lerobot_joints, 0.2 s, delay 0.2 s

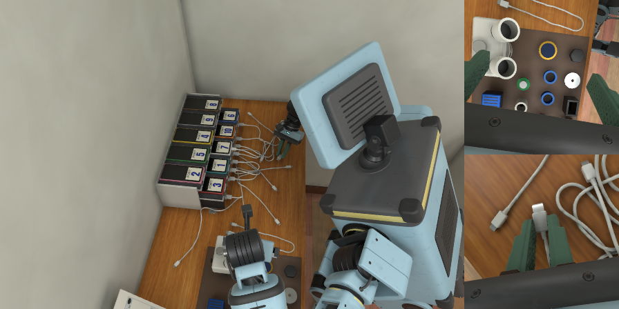R joints 100 61 -75 120 92 -64 -27, 454 -179 30, 7 50 -86, 99 -13 0, 15. L joints 148 87 -76 125 129 -99 -26, 336 335 278, 11 -40 -91, -97 -25 0, 110. Torso joints 339. Base. Camera 181 655 1125, 33 -53 -78, -88 -47 -5
{"right_j1.pos": 100.0, "right_j2.pos": 60.9, "right_j3.pos": -75.5, "right_j4.pos": 120.5, "right_j5.pos": 92.0, "right_j6.pos": -63.8, "right_j7.pos": -27.2, "right_grip.pos": 13, "left_j1.pos": 148.2, "left_j2.pos": 86.8, "left_j3.pos": -76.4, "left_j4.pos": 124.8, "left_j5.pos": 128.6, "left_j6.pos": -99.4, "left_j7.pos": -25.7, "left_grip.pos": 100, "t1.pos": 339.1, "forward.pos": 0.0, "left.pos": 0.0, "turn_left.pos": 0.0}

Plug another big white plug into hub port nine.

{"right_j1.pos": 102.9, "right_j2.pos": 62.7, "right_j3.pos": -72.3, "right_j4.pos": 116.6, "right_j5.pos": 85.7, "right_j6.pos": -64.1, "right_j7.pos": -6.2, "right_grip.pos": 0, "left_j1.pos": 148.2, "left_j2.pos": 86.8, "left_j3.pos": -76.4, "left_j4.pos": 124.7, "left_j5.pos": 128.6, "left_j6.pos": -99.4, "left_j7.pos": -25.7, "left_grip.pos": 100, "t1.pos": 339.2, "forward.pos": 0.0, "left.pos": 0.0, "turn_left.pos": 0.0}
